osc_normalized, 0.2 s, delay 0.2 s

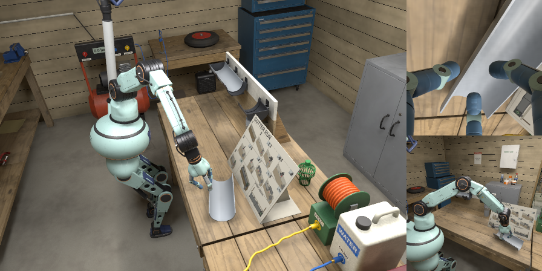R 245 -591 101, 25 -8 -97, 92 -28 26, 37, tips 0 -26 147, 23 13 146, -23 13 146. Base. Camera 27 -1544 1068, 18 79 -58, 96 -27 -6

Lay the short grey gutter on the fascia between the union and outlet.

[0.023, -0.005, -0.117, 0.000, 0.000, 0.000, 0.48, 0.000, 0.000, 0.000, 0.000, 0.000, 0.000, 0.000, 0.000, 0.000, 0.000, 0.000, 0.000]
